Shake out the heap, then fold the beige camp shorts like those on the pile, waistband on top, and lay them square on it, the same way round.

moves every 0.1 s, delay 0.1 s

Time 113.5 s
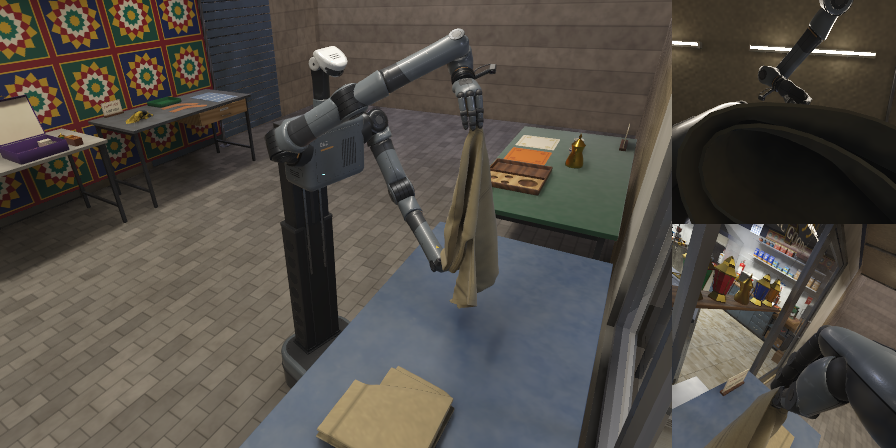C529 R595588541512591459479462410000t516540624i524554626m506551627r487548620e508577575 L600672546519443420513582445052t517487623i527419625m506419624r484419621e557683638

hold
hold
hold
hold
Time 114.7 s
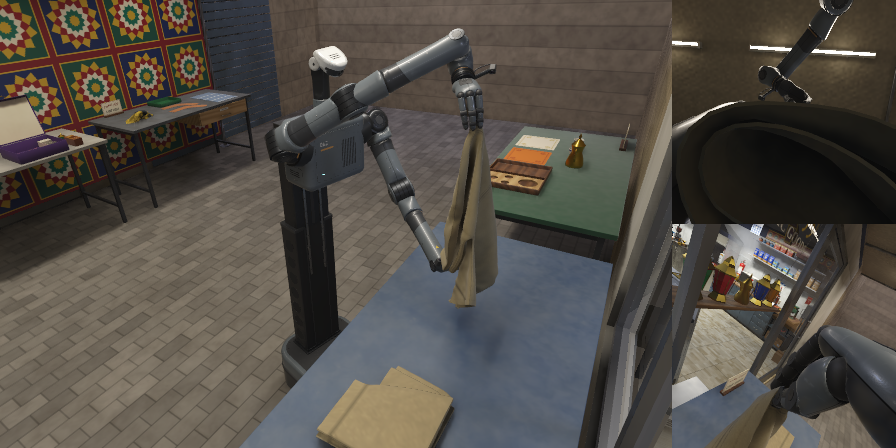C529 R595588541512591459479462410000t516540624i524554626m506551627r487548620e508577575 L600672546519443420513582445052t517487623i527419625m506419624r484419621e557683638

hold
hold
hold
hold
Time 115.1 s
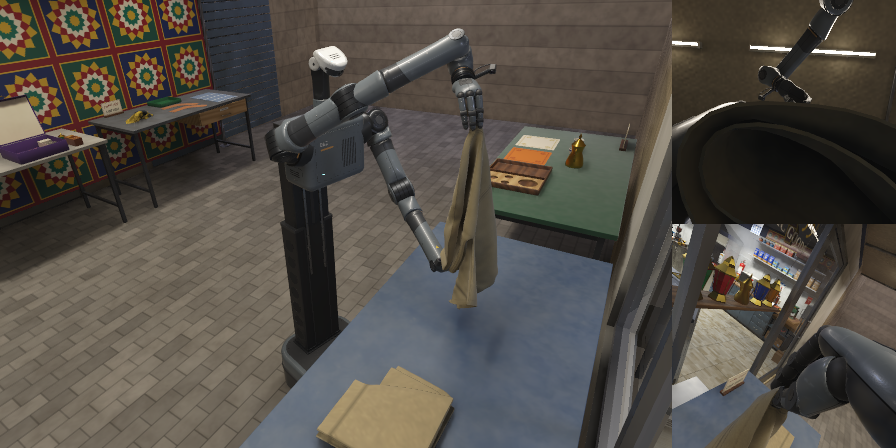C529 R595588541512591459479462410000t516540624i524554626m506551627r487548620e508577575 L600672546519443420513582445052t517487623i527419625m506419624r484419621e557683638

hold
hold
hold
hold
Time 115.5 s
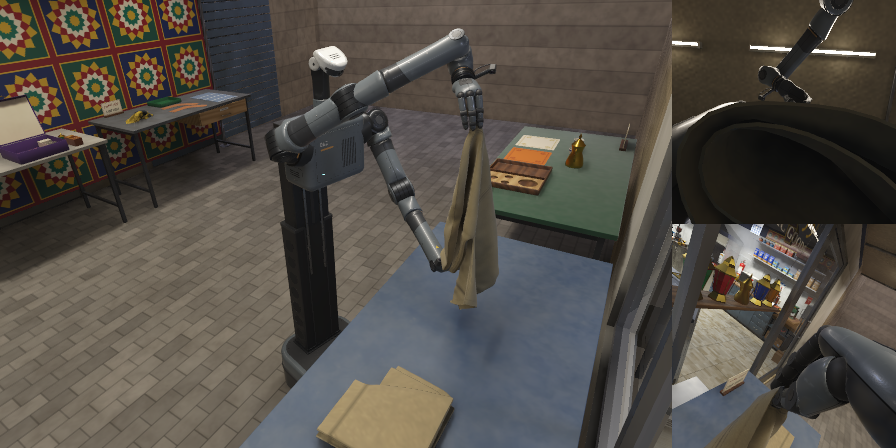C529 R595588541512591459479462410000t516540624i524554626m506551627r487548620e508577575 L600672546519443420513582445052t517487623i527419625m506419624r484419621e557683638

hold
hold
hold
hold
